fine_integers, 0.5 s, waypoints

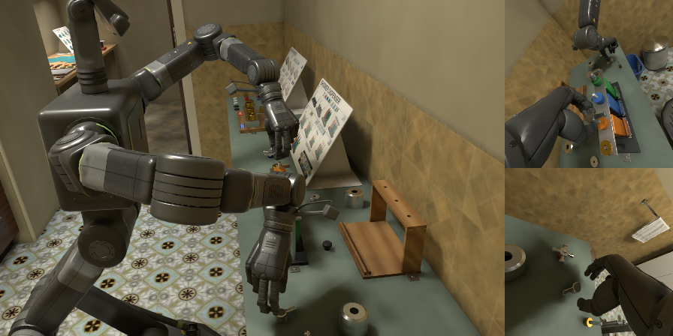R 378 -345 876, -1 0 -100, -48 -88 0, 46, tips 15 17 125, 24 78 126, 6 77 125, -10 40 66, -21 39 59. L 438 21 1035, 0 0 -100, -31 95 0, 15, tips 15 -31 124, 24 -62 126, 6 -62 125, -10 -43 56, -22 -41 51. Base. Camera 315 -964 1470, 5 90 -43, 99 -8 -7
37807,-34471,87640,30427,-7772,-87,4583,1476,1662,12469,2411,7759,12576,641,7732,12522,-1012,4041,6616,-2110,3949,5926,43804,2084,103454,4895,-31030,-38,1521,1524,-3137,12367,2411,-6164,12551,644,-6152,12468,-1046,-4250,5577,-2196,-4142,5075,0,0,0

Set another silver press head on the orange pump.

37824,-34421,87714,30426,-7766,-88,4571,1484,1656,12470,2408,7765,12574,636,7703,12517,-1021,4012,6555,-2149,3953,5870,43911,2036,103047,4687,-31079,8,44,1822,-5669,11374,2114,-4528,11905,583,-4978,11963,-1068,-4273,5549,-2153,-4141,5070,6,-2,1
